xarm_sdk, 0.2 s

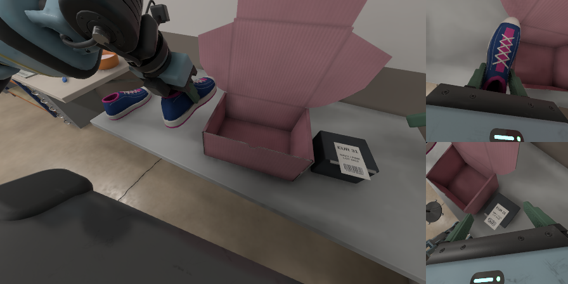R 527 -262 234, 39 47 -79, 77 -64 0, 110. L 487 201 181, 52 -8 -85, -8 -100 4, 47. Base. Camera 210 26 386, 59 22 -77, 34 -94 0
right.set_servo_cartesian([527.2, -262.3, 234.5, -179.8, -37.4, 50.2])
right.set_gripper_position(850)
left.set_servo_cartesian([486.9, 200.7, 181.1, 177.3, -31.3, -3.3])
left.set_gripper_position(364)
base.move(0.0, 0.0, 0.0)

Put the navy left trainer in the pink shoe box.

right.set_servo_cartesian([527.2, -262.1, 235.4, -179.9, -37.4, 50.3])
left.set_servo_cartesian([486.0, 184.3, 194.0, 176.8, -31.6, -12.0])
left.set_gripper_position(312)
